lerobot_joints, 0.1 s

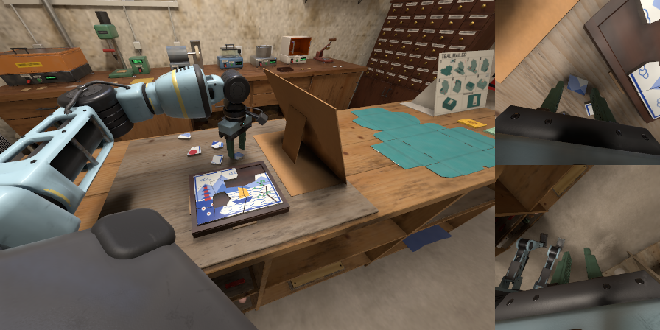R joints 135 55 -84 125 -76 99 42, 415 -230 103, 0 0 -100, 50 -87 0, 25. L joints 131 57 -92 91 93 -93 -52, 559 367 47, 1 1 -100, -100 -6 -1, 50. Torso joints 298. Base. Head 38 41. Camera 213 52 386, 59 46 -66, 61 -79 0
{"right_j1.pos": 135.4, "right_j2.pos": 54.9, "right_j3.pos": -84.0, "right_j4.pos": 125.3, "right_j5.pos": -75.7, "right_j6.pos": 98.8, "right_j7.pos": 41.9, "right_grip.pos": 23, "left_j1.pos": 130.7, "left_j2.pos": 56.7, "left_j3.pos": -92.3, "left_j4.pos": 91.3, "left_j5.pos": 92.9, "left_j6.pos": -93.4, "left_j7.pos": -52.1, "left_grip.pos": 46, "t1.pos": 298.1, "forward.pos": 0.0, "left.pos": 0.0, "turn_left.pos": 0.0, "pan.pos": 37.9, "tilt.pos": 41.3}

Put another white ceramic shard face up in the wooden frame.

{"right_j1.pos": 135.4, "right_j2.pos": 54.9, "right_j3.pos": -84.0, "right_j4.pos": 125.3, "right_j5.pos": -75.7, "right_j6.pos": 98.8, "right_j7.pos": 41.9, "right_grip.pos": 23, "left_j1.pos": 129.2, "left_j2.pos": 56.9, "left_j3.pos": -92.5, "left_j4.pos": 91.7, "left_j5.pos": 92.0, "left_j6.pos": -91.9, "left_j7.pos": -51.9, "left_grip.pos": 46, "t1.pos": 298.1, "forward.pos": -0.1, "left.pos": 0.1, "turn_left.pos": 0.0, "pan.pos": 37.9, "tilt.pos": 41.3}
